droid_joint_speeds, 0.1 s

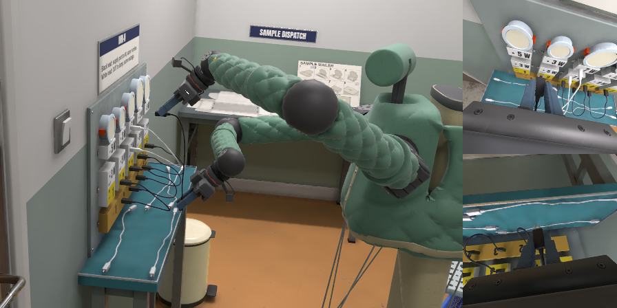R joints 78 16 -84 115 34 -96 82, 713 161 863, 70 7 -71, -15 99 -5, 17. L joints 130 46 -110 117 75 -71 -105, 781 166 1161, 71 0 -71, 0 -100 0, 17. Torso joints 523. Base. Camera 524 1734 1591, 3 -94 -33, -100 -6 8

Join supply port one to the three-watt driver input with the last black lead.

[0.33, -0.06, -0.27, -0.07, 0.23, 0.10, -0.93, 1.00, -0.01, 0.09, -0.02, 0.03, -0.03, 0.02, -0.05, 1.00, -0.002, 0.000, 0.000, 0.00]
